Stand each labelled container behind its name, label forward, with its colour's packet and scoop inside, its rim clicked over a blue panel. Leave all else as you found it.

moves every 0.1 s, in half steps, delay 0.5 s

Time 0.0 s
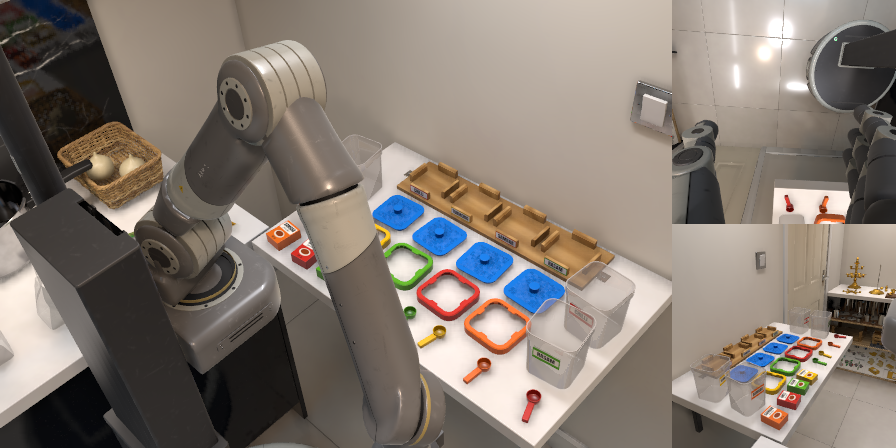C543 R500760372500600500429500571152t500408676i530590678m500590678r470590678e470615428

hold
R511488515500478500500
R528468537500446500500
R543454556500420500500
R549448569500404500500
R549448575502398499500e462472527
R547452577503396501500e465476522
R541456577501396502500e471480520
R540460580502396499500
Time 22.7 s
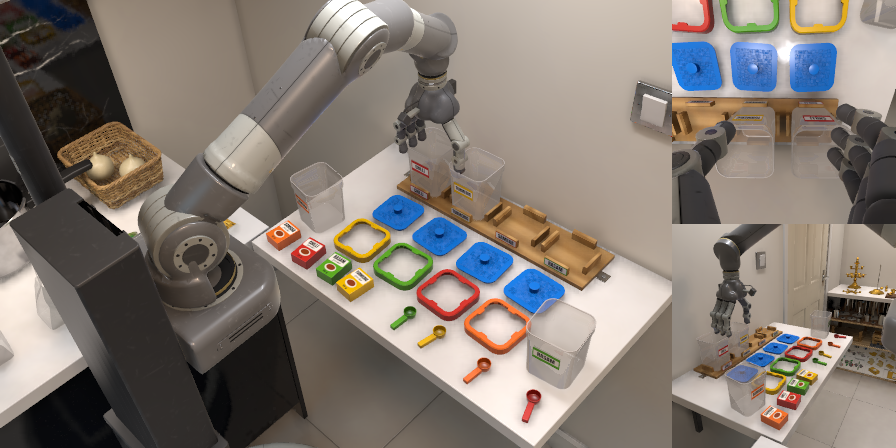C543 R519756579501600500434500575117t500429676i530569678m500569678r470569678e486635500

R375506502501506502500
R381508502501506502500
R406512502498506501500
R437512501
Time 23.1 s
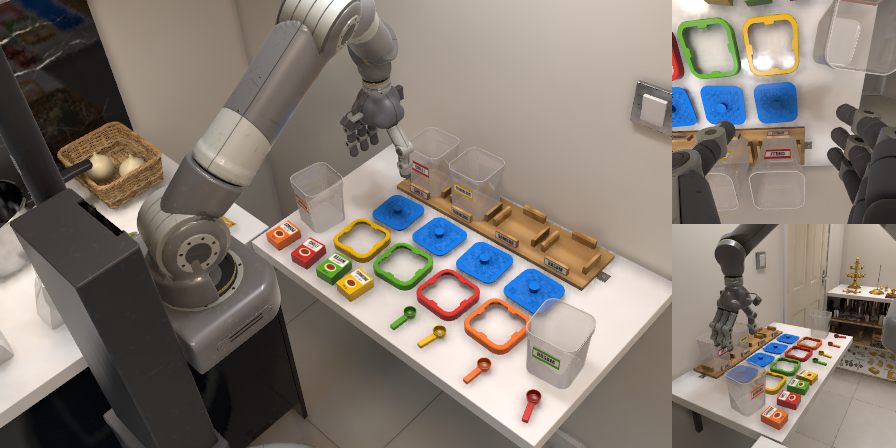C543 R491757579501600500439501579117t500429676i530569678m500569678r470569678e476627502

R470508499501502502500
R493502498
hold
hold
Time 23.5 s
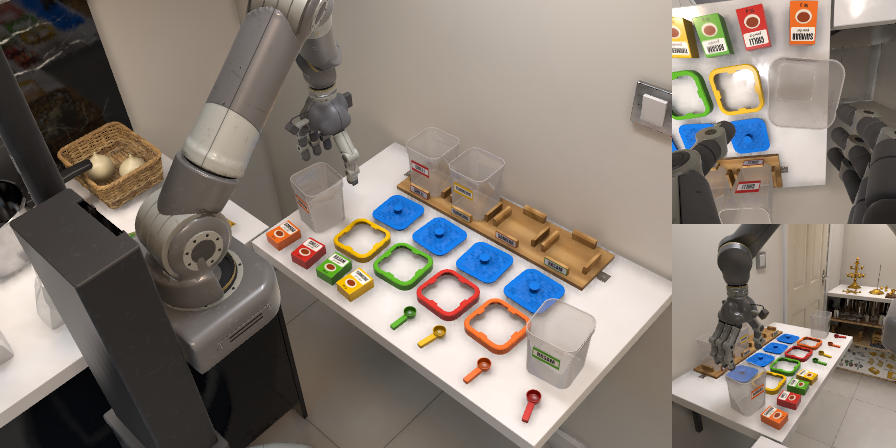C543 R463759580500600500443500582117t500429676i530569678m500569678r470570678e466623508

R498526501500498500500
R500548500
R500544500500498500500
R500528500
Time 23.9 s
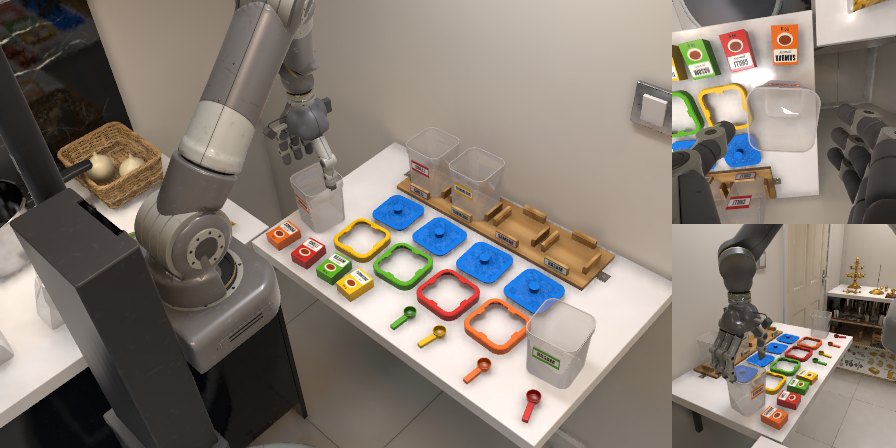C543 R458760580500600500444500583117t500429676i530569678m500569678r470570678e465623509

R499512498
hold
hold
R500500500
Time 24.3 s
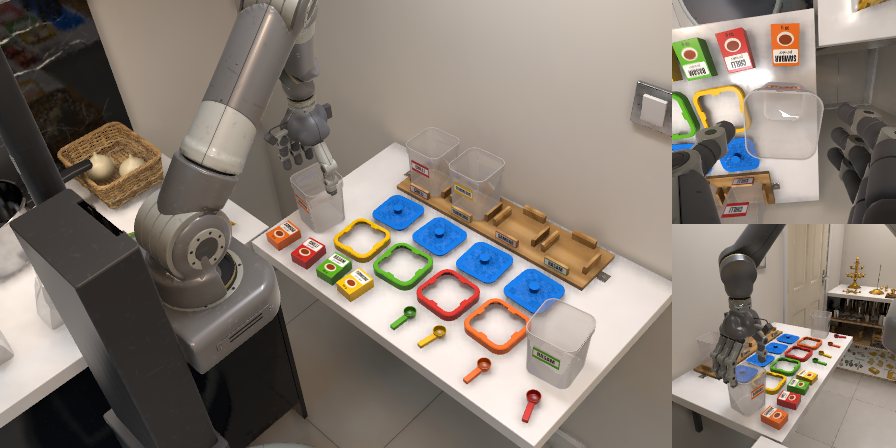C543 R458767580500600500443500582117t500429676i530570678m500569678r470570678e466627512

Rt500505500i500497500m500497500r500497500
Rt500513500i500489500m500489500r500489500
Ri500489500m500489500r500489500
Ri500490500m500496500r500490500
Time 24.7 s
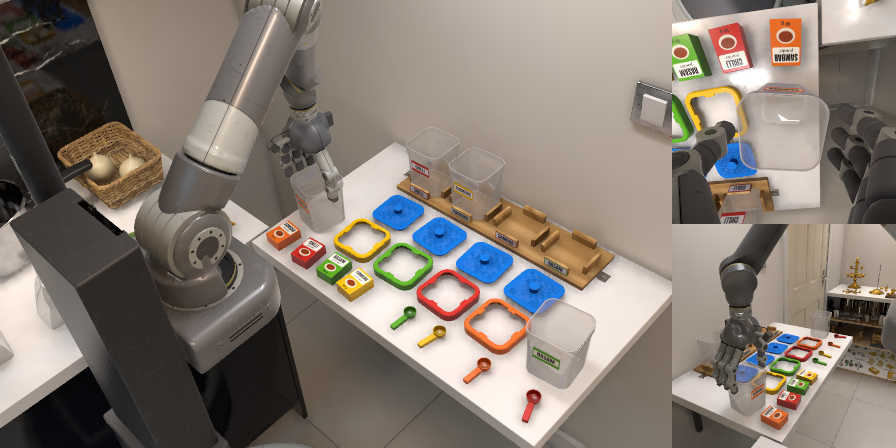C543 R458769580500600500443500582117t500429676i530570678m500569678r470570678e466628513

Ri500496500m500496500r500496500
Rt500495500i500501500m500499500r500501500
Rt500499501i500499500m500497500r500499500
Rt500504501i500497500m500497500r500497500
Rt500510500i500492500m500492500r500492500
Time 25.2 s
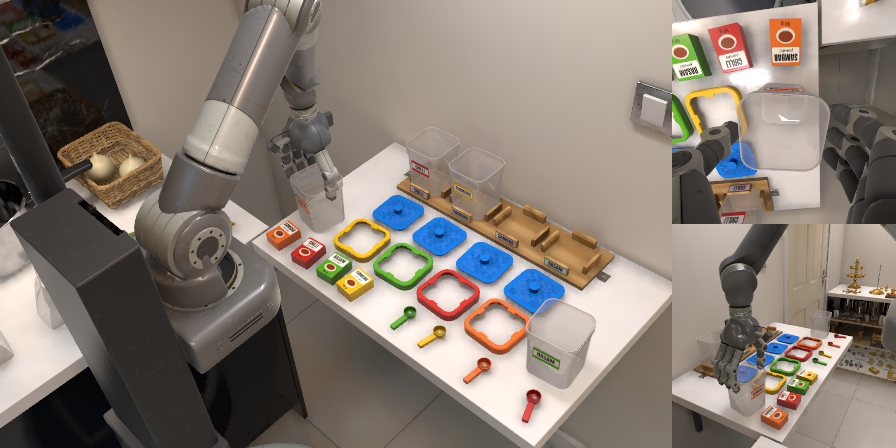C543 R457769580500600500443500582098t500439676i530560678m500560678r470560678e466628513

Ri500492500m500492500r500492500
Rt500509500m500492500
Rt500510500
hold
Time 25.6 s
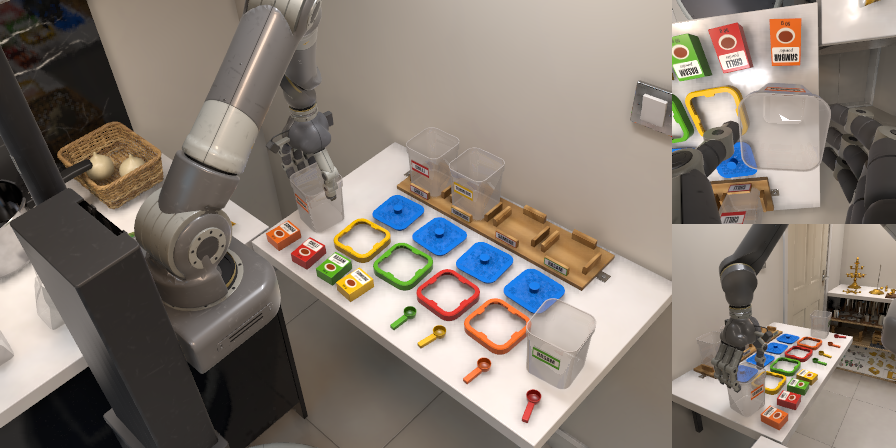C543 R457769580500600500443500582099t500436676i530559678m500559678r470559678e466628513

R502496499
R514480498
R531460492500498500500
R562448485
R592446480500496500500
R608446477
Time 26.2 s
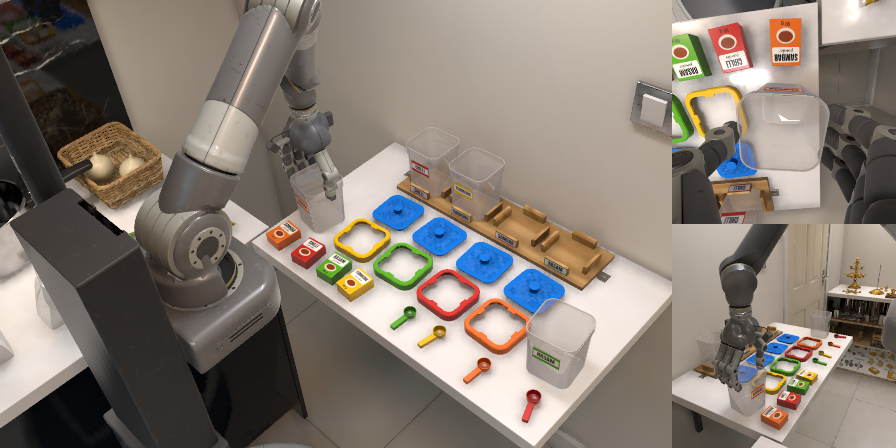C543 R457769580500600500443500582095t500437676i530556678m500556678r470556678e466628513

R612446477500496500500e533492446
R610446478498494501500
R612448477
R612450475500496500500
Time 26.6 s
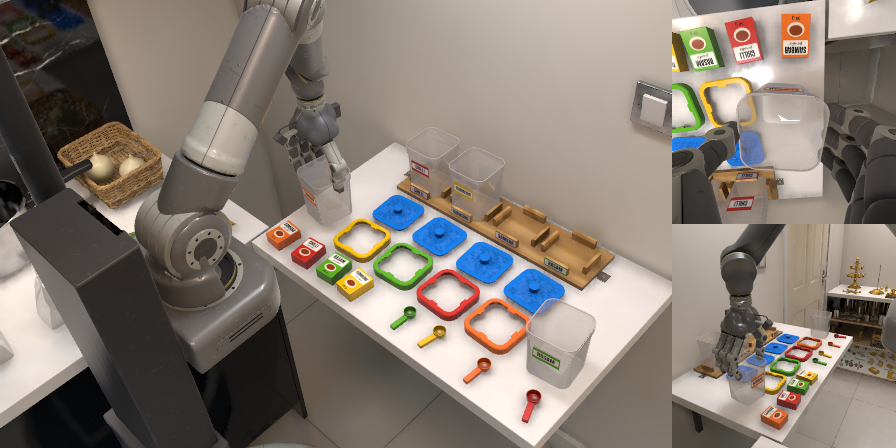C543 R465762578500600500442500582095t500437676i530556678m500556678r470556678e468624507

R612448475500496500500
R610448476500496500500
R610450478499496498500
R612450477499496498500
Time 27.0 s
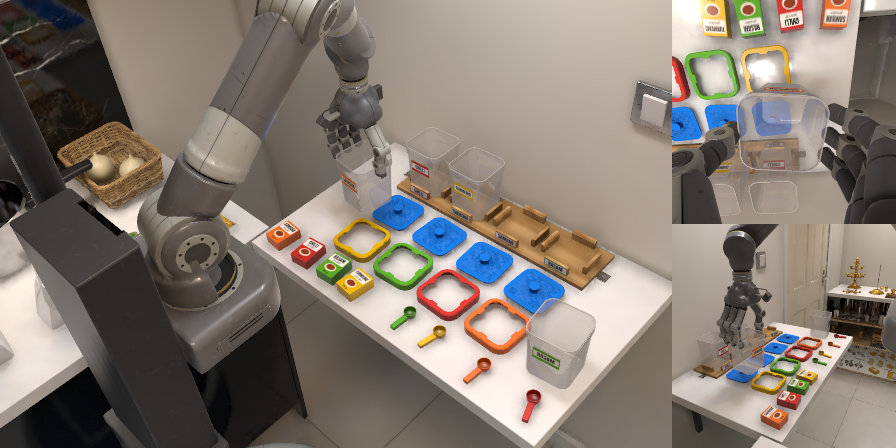C543 R489750573500600500439500579095t500437676i530556678m500556678r470556678e475622495

R612448475500494500500
R612452475
R612460477499496498500
R616482476499494498500
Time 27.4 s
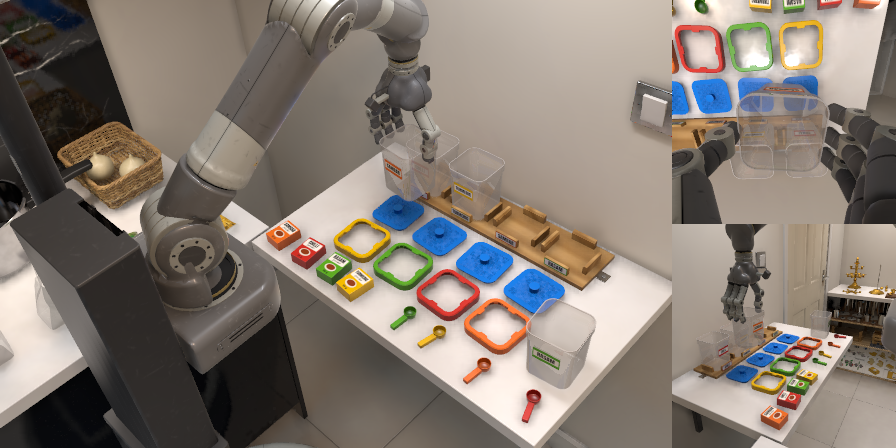C543 R514738567499600500436499577095t500437676i530556678m500556678r470556678e480622487

R614512477
R600554479499496498500e552574513
R575588485e549576510
R547608489
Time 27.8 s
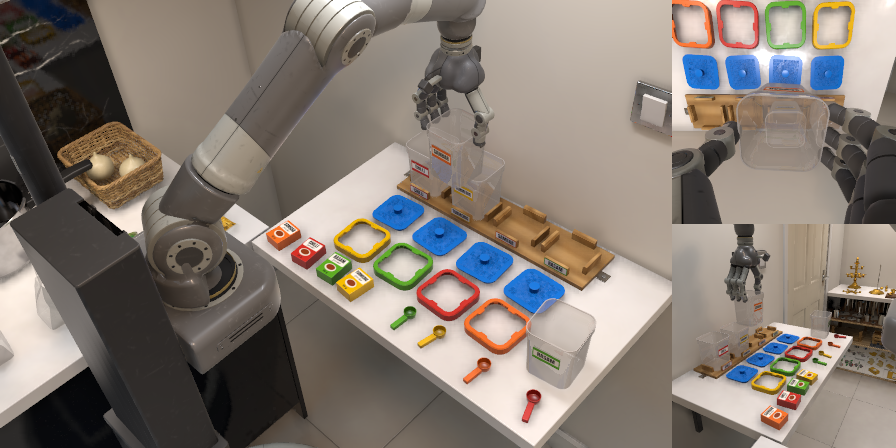C543 R542726561499600500433499574095t500437676i530556678m500556678r470556678e487629485

R526614496
R510598499
R503574501501498497500
R500540500
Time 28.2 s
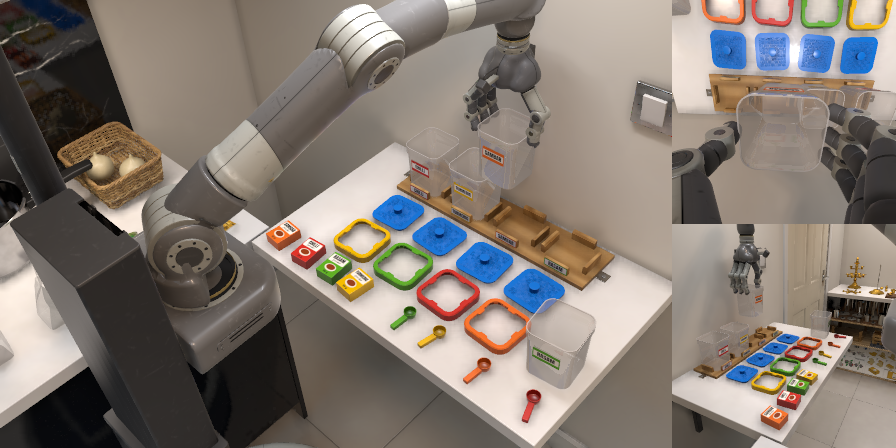C543 R566732556499600500430499572095t500437676i530556678m500556678r470556678e499645488

hold
hold
hold
R498512501
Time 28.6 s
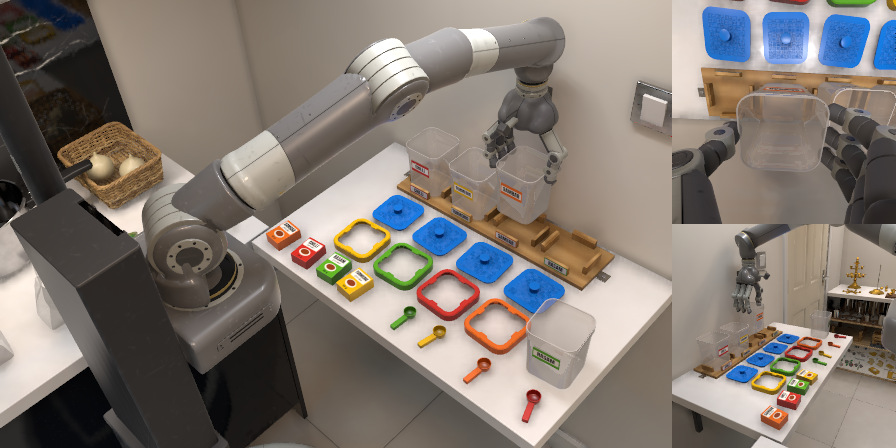C543 R571754555500600500430500572095t500437676i530556678m500556678r470556678e504656490

R498526501
R498532501
R500530500
R500524500
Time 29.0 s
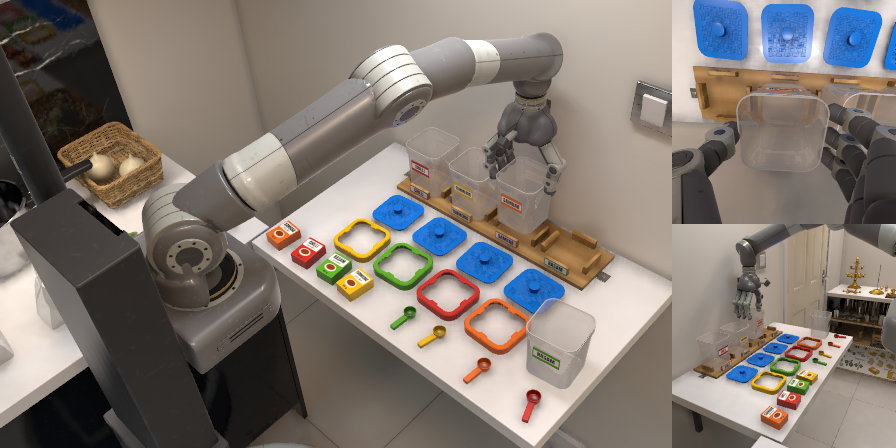C543 R571758555500600500430500571095t500437676i530556678m500556678r470556678e504656490

R500516500
hold
hold
R500500500
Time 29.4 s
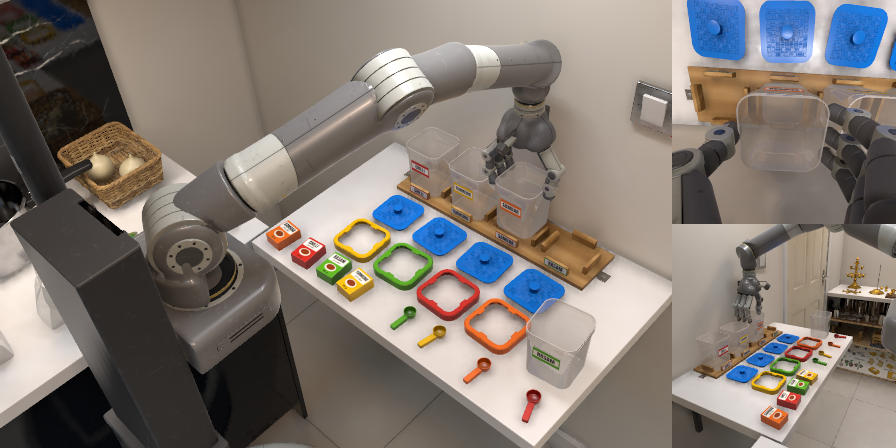C543 R571762555500600500430500571095t500437676i530556678m500556678r470556678e505658490

hold
Rt500508500i500496500m500495500r500496500
Rt500503500i500499500m500498500r500499500
Rt500499500i500501500m500501500r500501500
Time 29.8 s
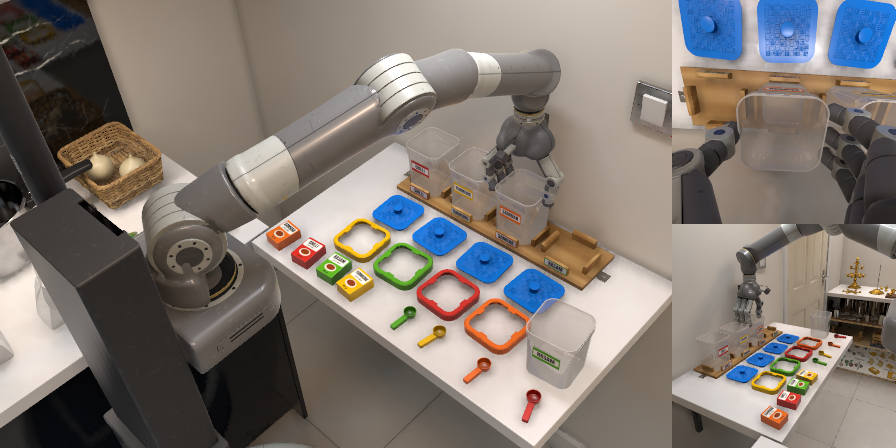C543 R571766555500600500430500571095t500437676i530556678m500556678r470556678e505660490

Rt500498500i500502500m500502500r500502500
Rt500497500i500503500m500504500r500503500
Rt500497500i500504500r500504500
Rm500503500
Rt500500499i500503500m500503500r500503500
Rt500501500
hold
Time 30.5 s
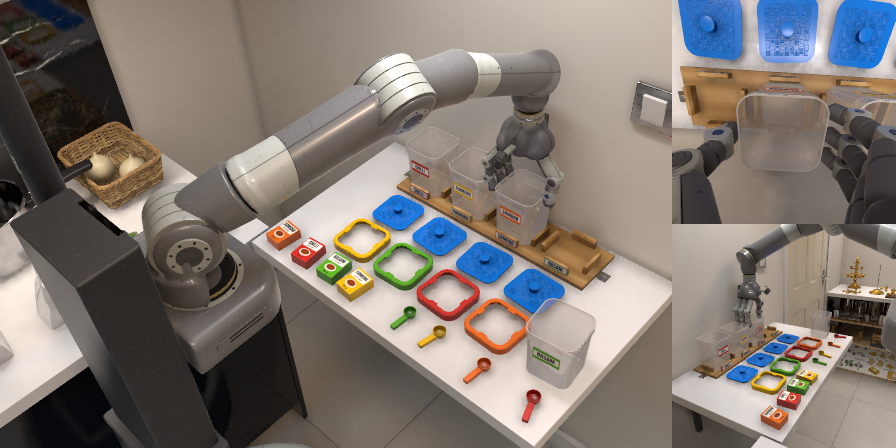C543 R571766555500600500430500571099t500435676i530558678m500558678r470558678e505660490

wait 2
R499472498t500493500i500508500m500507500r500508500
R498446488t500494500
R500444446
R501462401498498501500
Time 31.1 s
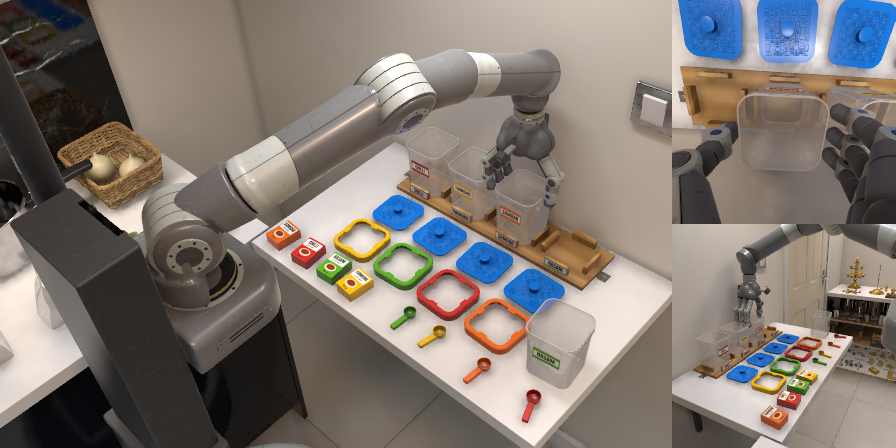C543 R571766555500600500430500571104t500434676i530562678m500562678r470562678e505660490

R503482375501496502500e498448408
R503496369501496502500e497458404
R501504370501496502500
R500504372
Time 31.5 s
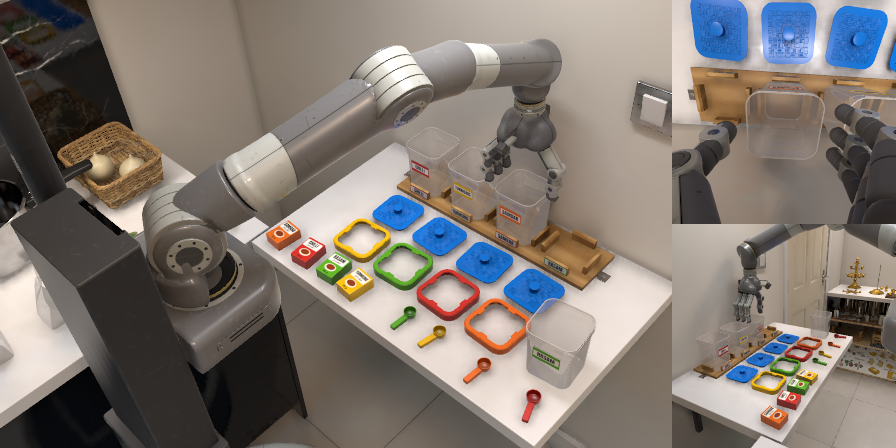C543 R571758550501600500430501571116t500429676i530569679m500568679r470569678e504653486

R501504370498496501500
R503506369498496501500
R504506371498496501500
R501504370
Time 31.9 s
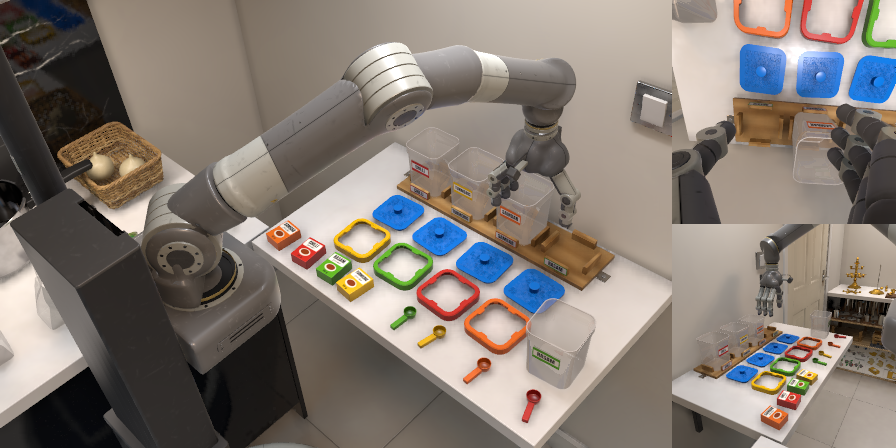C543 R571755525501600500428500569116t500429676i530569678m500569678r470569678e503644470

R502504372501496502500
R502508378e485500431
R502512405500498500500e490504447
R501514437
